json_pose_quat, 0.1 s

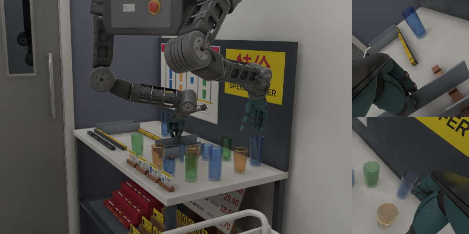R 195 -284 189, -13 21 -97, 99 -2 -14, 96, tips 15 -12 123, 21 106 124, 4 106 125, -13 107 122. L 285 92 68, 3 5 -100, -45 -89 -6, 0, tips 15 -40 124, 24 -52 125, 6 -53 125, -10 -40 59. Base. Camera -1128 -829 519, 82 54 -20, 55 -83 1
{"right": {"position": [0.195, -0.284, 0.189], "rotation": [0.121, -0.713, -0.690, -0.024], "gripper": 0.096, "thumb": [0.015, -0.012, 0.123], "index": [0.021, 0.106, 0.124], "middle": [0.004, 0.106, 0.125], "ring": [-0.013, 0.107, 0.122]}, "left": {"position": [0.285, 0.092, 0.068], "rotation": [0.030, -0.972, 0.231, -0.010], "gripper": 0.000, "thumb": [0.015, -0.040, 0.124], "index": [0.024, -0.052, 0.125], "middle": [0.006, -0.053, 0.125], "ring": [-0.010, -0.040, 0.059]}, "base": [0.000, 0.000, 0.000]}

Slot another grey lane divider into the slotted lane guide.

{"right": {"position": [0.195, -0.283, 0.189]}, "left": {"position": [0.285, 0.092, 0.072], "rotation": [0.030, -0.972, 0.231, -0.009], "thumb": [0.017, -0.056, 0.117], "index": [0.022, -0.043, 0.122], "middle": [0.005, -0.045, 0.121], "ring": [-0.010, -0.041, 0.057]}}
